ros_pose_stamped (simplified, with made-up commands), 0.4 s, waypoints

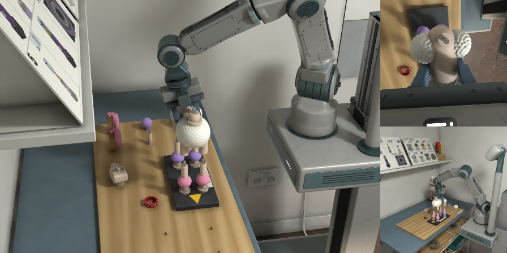R 470 119 204, -21 -1 -98, -98 -3 21, 45. Camera 680 1471 1037, -13 -84 -53, -99 15 0
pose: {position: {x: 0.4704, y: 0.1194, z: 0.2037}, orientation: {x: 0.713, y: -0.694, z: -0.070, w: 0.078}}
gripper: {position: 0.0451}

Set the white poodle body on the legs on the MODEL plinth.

pose: {position: {x: 0.4704, y: 0.1194, z: 0.1887}, orientation: {x: 0.710, y: -0.696, z: -0.072, w: 0.077}}
gripper: {position: 0.0351}
